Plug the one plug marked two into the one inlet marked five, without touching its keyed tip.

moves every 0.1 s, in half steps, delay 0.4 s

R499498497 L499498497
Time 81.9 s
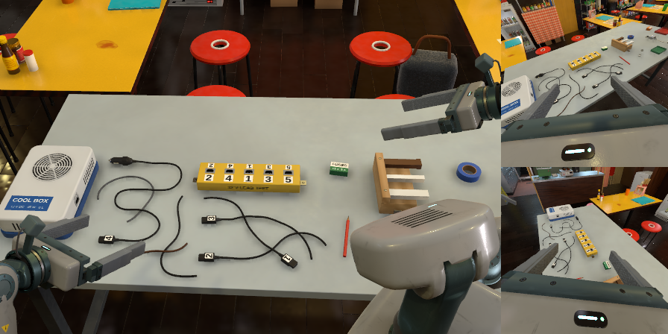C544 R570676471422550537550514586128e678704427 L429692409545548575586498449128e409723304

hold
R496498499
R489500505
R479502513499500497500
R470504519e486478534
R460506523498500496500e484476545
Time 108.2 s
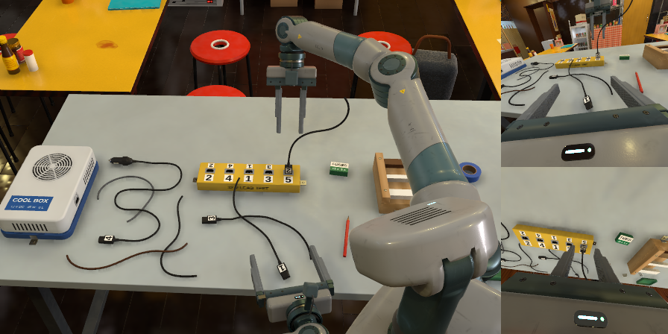C544 R519730526497589454600500494048e574664489 L511744435483521596598500517128e442743350

hold
L501504498503496499460
L502512501504494501460
L501520503509488501460
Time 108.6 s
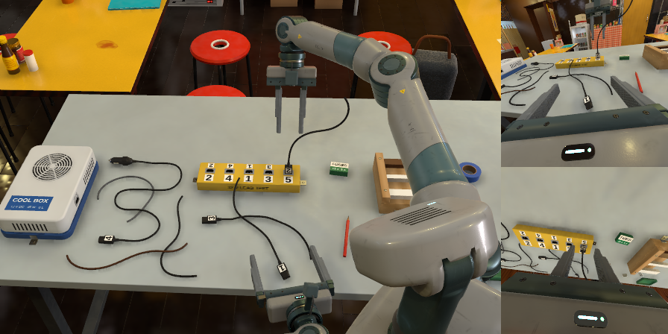C544 R519730526497589454600500494048e574664489 L511744435483521596598500517128e442743350

L498522503512482503460
L496526502513480502460
L497526501512484503477
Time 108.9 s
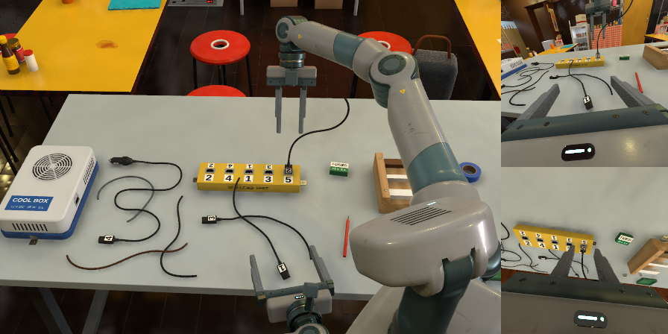C544 R519730526497589454600500494048e574664489 L511744435482521596598500518127e442744350

L498526499508490503500
L499524497
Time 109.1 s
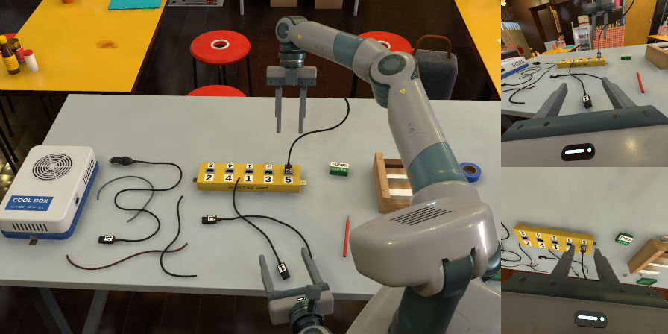C544 R519730526497589454600500494048e574664489 L511746436479518596598500521086e444746349

L499520497
L501518498
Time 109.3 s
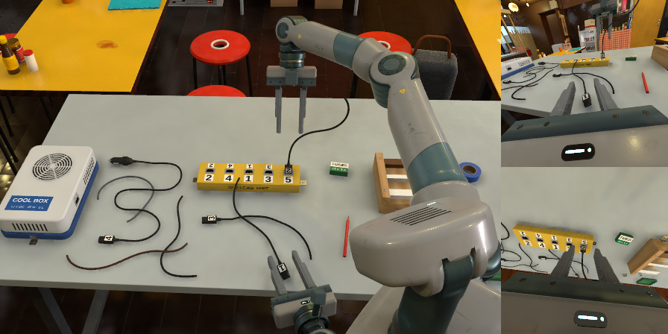C544 R519730526497589454600500494048e574664489 L510748436473514595596500527047e448750349

L501514498
L499510497
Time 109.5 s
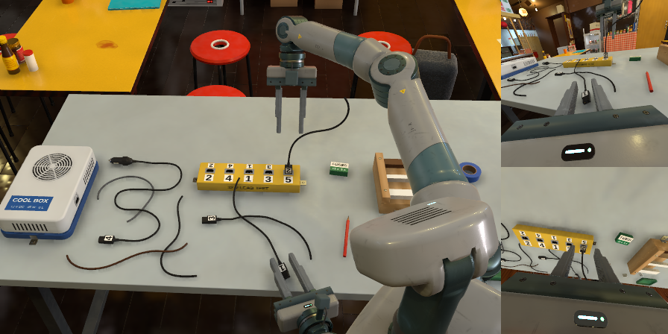C544 R519730526497589454600500494048e574664489 L510751436469511595595500531034e450752349

L499504497
hold
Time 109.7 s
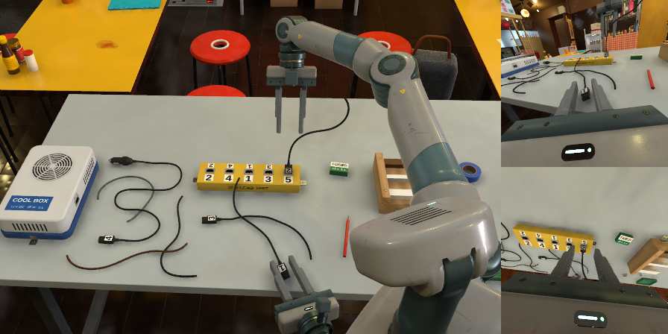C544 R519730526497589454600500494048e573664489 L510753436469511594595500532034e451753348

hold
L501498498501500498488
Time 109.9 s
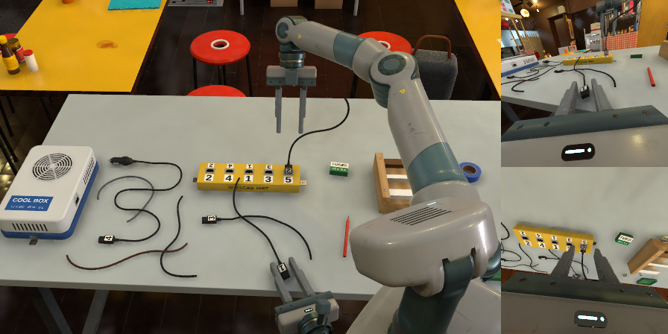C544 R519730526497589454600500494048e573664489 L510754436469511594595500531034e451754347

hold
hold
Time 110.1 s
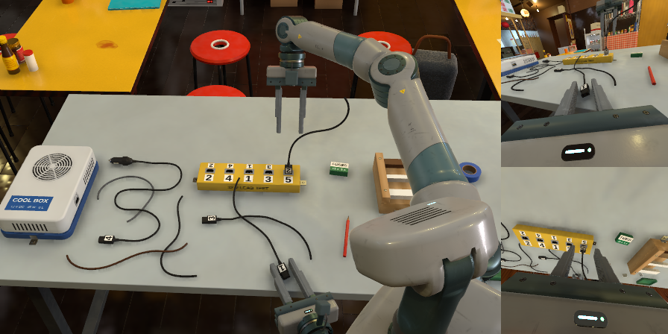C544 R519730526497589454600500494048e573664489 L510755436469511594595500531034e451754347

L499498497500500500497
hold
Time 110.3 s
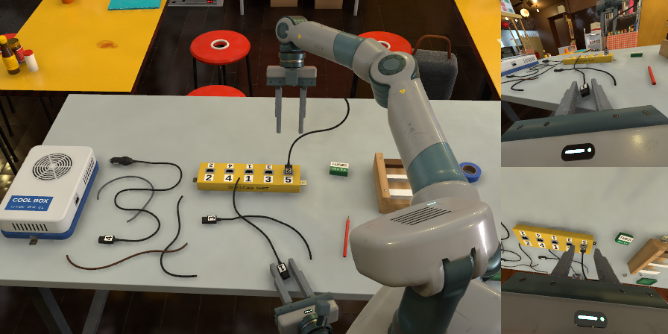C544 R519730526497589454600500494048e573664489 L510755436469511594595500531034e451754347

L501498496500500500490
L501498496500500500494
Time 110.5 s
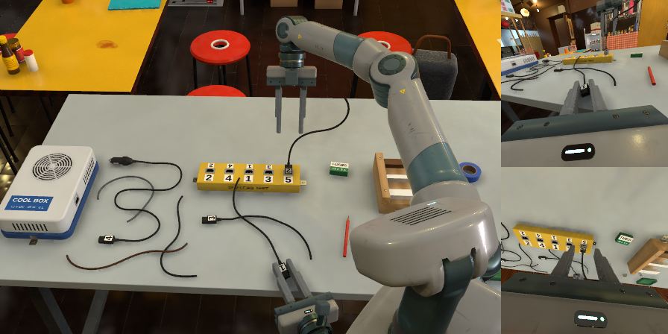C544 R519730526497589454600500494048e573664489 L510755436469510594595500531022e451754347

hold
hold
hold
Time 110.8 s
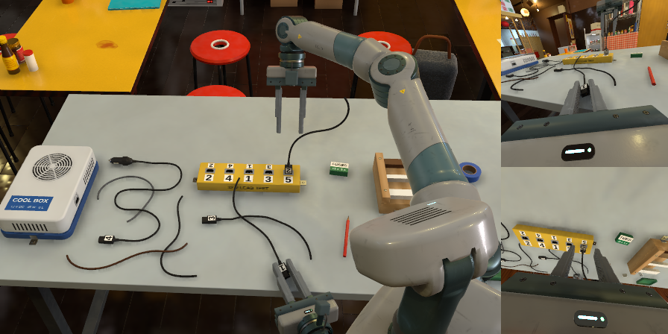C544 R519730526497589454600500494048e573664489 L510755436469511594595500531022e451754347

L501498498
Le507516486
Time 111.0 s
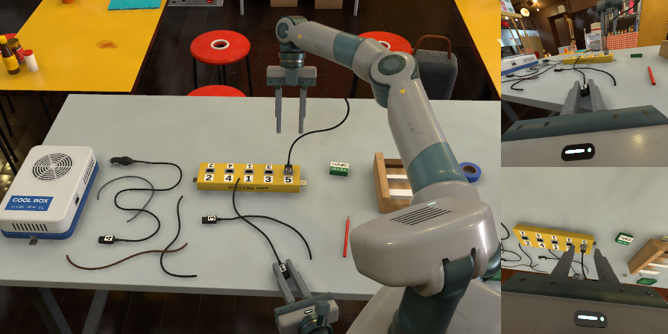C544 R519730526497589454600500494048e573664489 L510755436469511594595500531021e451754347

Le514530473
Le516538465
L500494500496496499500e523532477
L498486503489494498500e531524494
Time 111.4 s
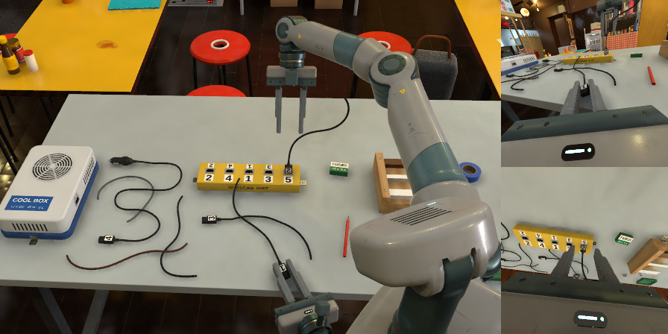C544 R519730526497589454600500494048e573664489 L510755436469511594595500531021e451754347

L497478508485490494500e536512515
L498476511480488491500
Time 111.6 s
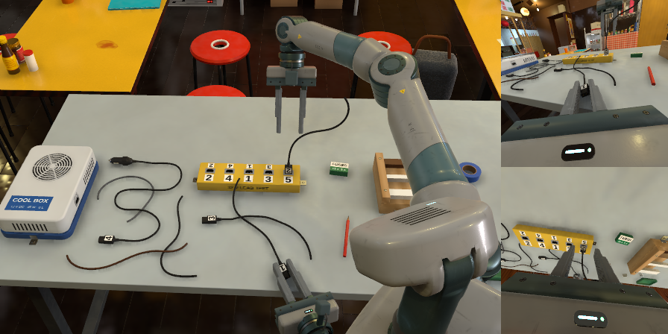C544 R519730526497589454600500494048e573664489 L510755436469511594595500532021e452757345

L498480511480486491500
L499486509483488493500
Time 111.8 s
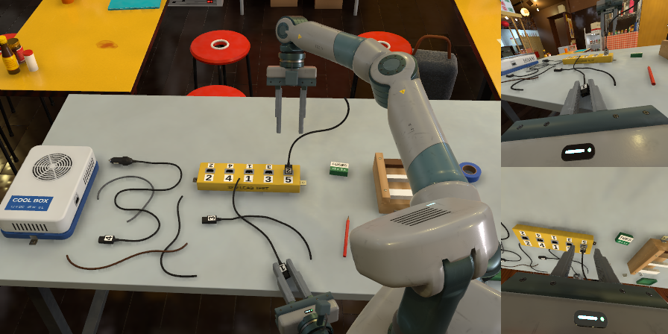C544 R519730526497589454600500494048e573664489 L510755436468512594595500532021e454760342

L499492504493490486500
L500494500505490475500
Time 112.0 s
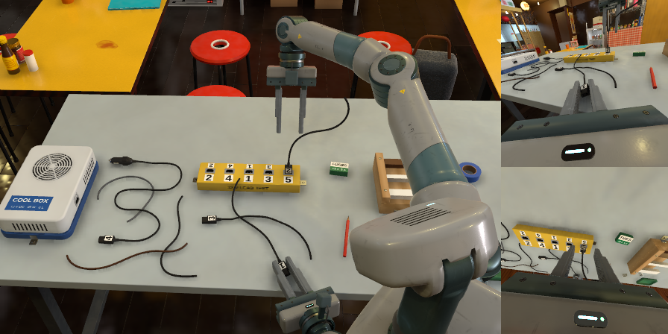C544 R519730526497589454600500494048e573664489 L510754437466517593594500535021e457762343

L499496497517486458500
L499496497527480443500
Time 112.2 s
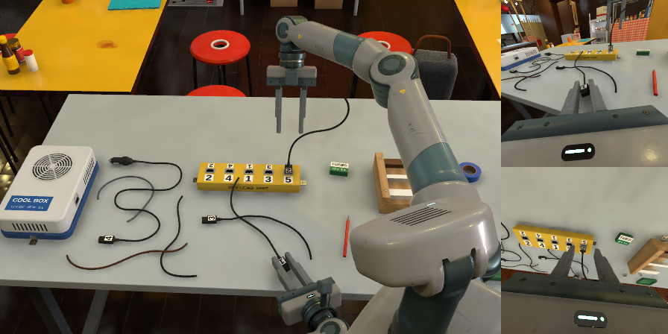C544 R519730526497589454600500494048e573664489 L510752439463524590592499539021e461761346

L501498498533476430500
L501498498537472421500
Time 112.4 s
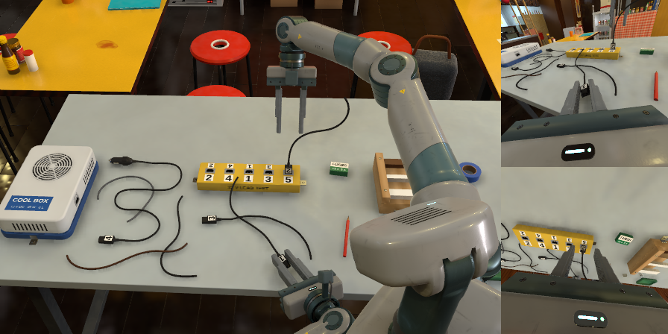C544 R519730526497589454600500494048e573664489 L510751440461528587591498542021e464761349

L499498497539472415500
L499498497540470413500
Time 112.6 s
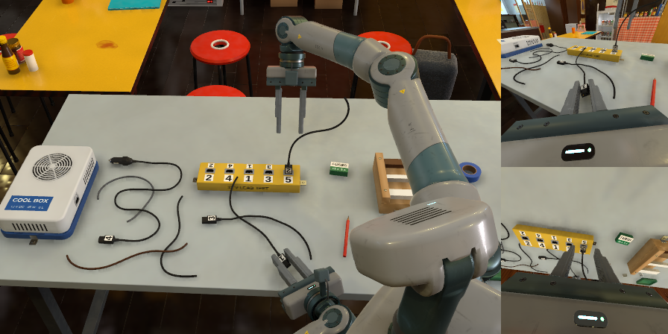C544 R519730526497589454600500494048e573664489 L509751440461530587588485545021e466764347

L499498497540470413500
L499498497539470415500e557528466
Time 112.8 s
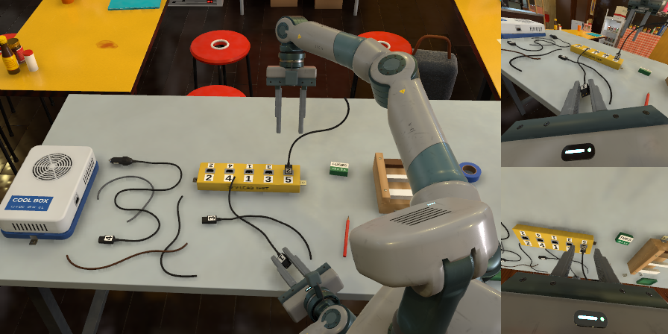C544 R519730526497589454600500494048e573664489 L510751440460530587579463549021e471769343

L499498497539470415500e526512484
L499498497540470413500e504502498
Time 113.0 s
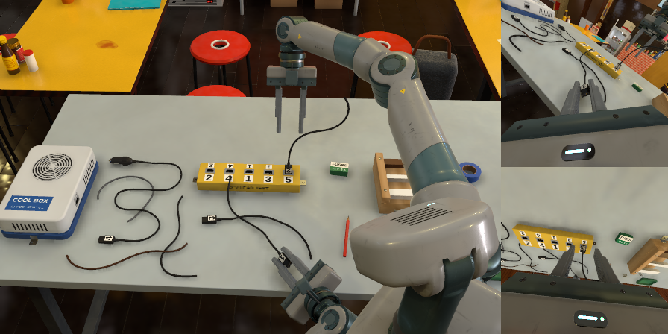C544 R519730526497589454600500494048e573664489 L510751440461530587561438549021e478774337

L499498497540470413500e500500500
L499500497538472412500e499500502
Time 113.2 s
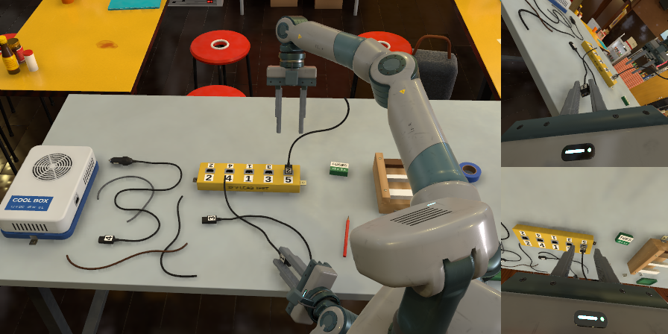C544 R519730526497589454600500494048e573664489 L510751440461530587536418544021e486778333

L499498497538472412500e502500501
L499498497538472412500e498498503
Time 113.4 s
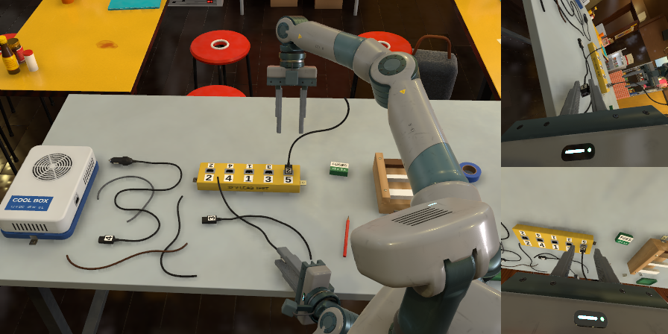C544 R519730526497589454600500494048e573664489 L510751440460529587509407535021e489780330

L501498498538470412500e498498503
L501498498538470412500e497498505
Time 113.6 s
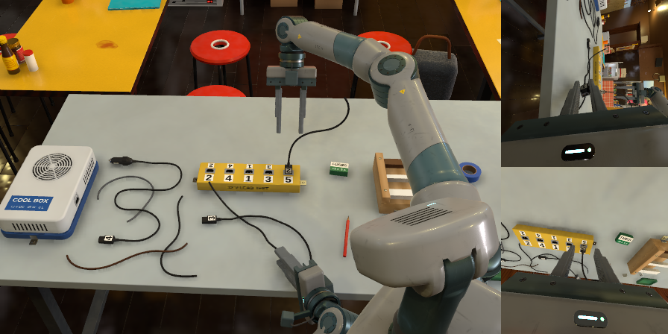C544 R519730526497589454600500494048e573664489 L509751440460529587479405522021e489780330

L501498498537472417500e502500501
L499498497535474424500e495498504
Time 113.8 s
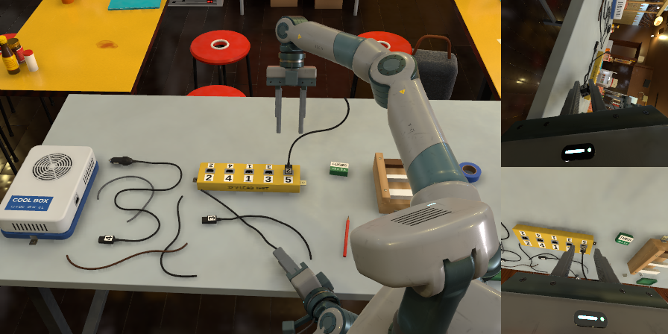C544 R519730526497589454600500494048e573664489 L509751440460529587452412508021e489780330

L499498497530478435500e495498504
L499498497523484448500e486492510
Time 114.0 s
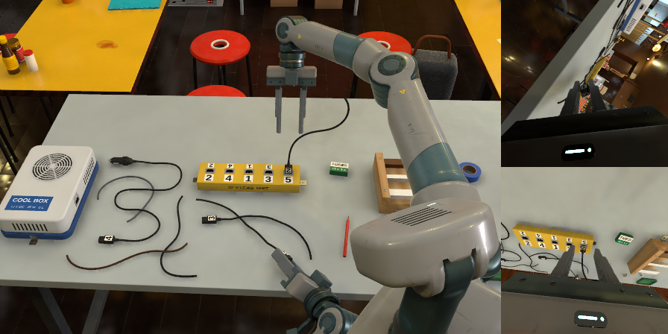C544 R519730526497589454600500494048e573664489 L509751440460529587430429492021e489780330

L501502498515488464500e485492511
L501504498510488478500e489492512
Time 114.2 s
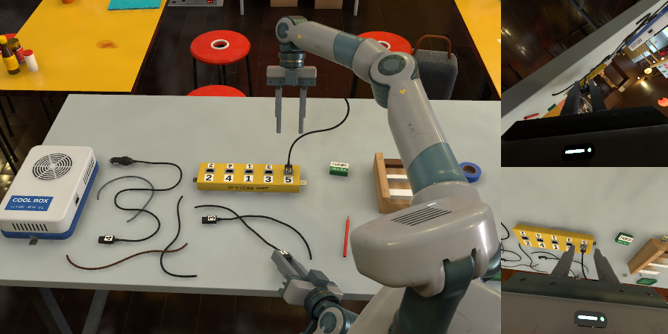C544 R519730526497589454600500494048e573664489 L510751440460529587415452478021e489780330

L500510500509488487500e499494512
L500512500507486490500e503496509
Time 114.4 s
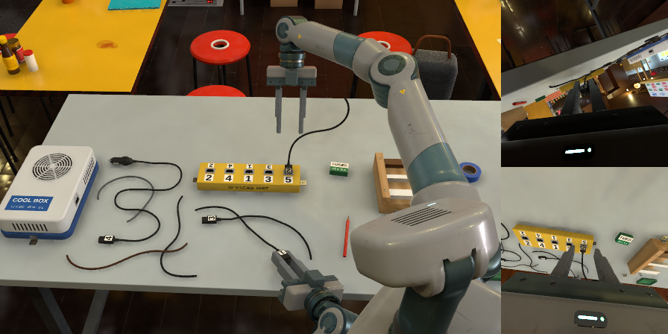C544 R519730526497589454600500494048e573664489 L509751440460529587409474467021e489780330

L500514500507488490500e500496510
L502514501506490492500e499496509
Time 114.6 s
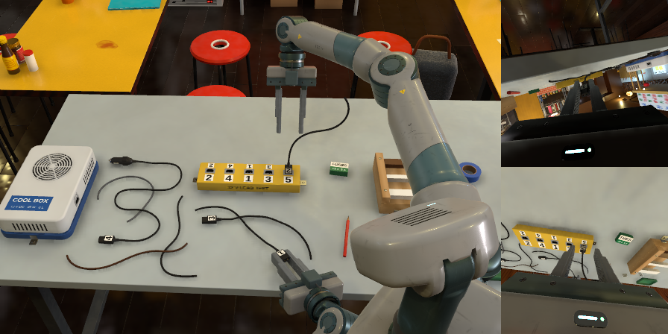C544 R519730526497589454600500494048e573664489 L509751440460529587408488462021e488779331

L500512500e495496507
L500508500501496498500e498498503
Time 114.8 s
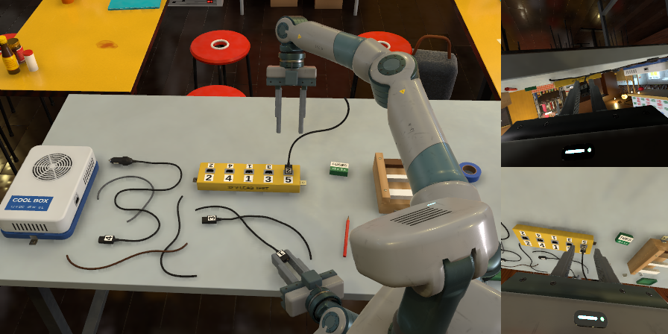C544 R519730526497589454600500494048e573664489 L509752440458529586409494458021e487779332

Le499498502
hold
